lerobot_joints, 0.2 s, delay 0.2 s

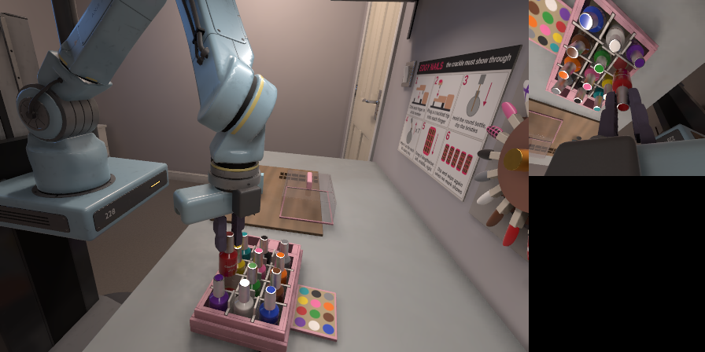R joints -1 41 -32 108 19 48 -17, 515 -184 119, -1 0 -100, -71 -71 0, 14. Torso joints 495. Base. Camera 604 -494 342, -14 92 -36, 98 18 6
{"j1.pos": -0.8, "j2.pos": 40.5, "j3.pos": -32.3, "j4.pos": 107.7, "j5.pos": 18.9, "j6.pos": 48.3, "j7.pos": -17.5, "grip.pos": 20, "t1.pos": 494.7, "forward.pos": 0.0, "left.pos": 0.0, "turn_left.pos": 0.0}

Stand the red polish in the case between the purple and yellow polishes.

{"j1.pos": 1.3, "j2.pos": 42.6, "j3.pos": -29.1, "j4.pos": 109.6, "j5.pos": 24.4, "j6.pos": 41.7, "j7.pos": -18.9, "grip.pos": 0, "t1.pos": 494.7, "forward.pos": 0.0, "left.pos": -0.1, "turn_left.pos": 0.0}
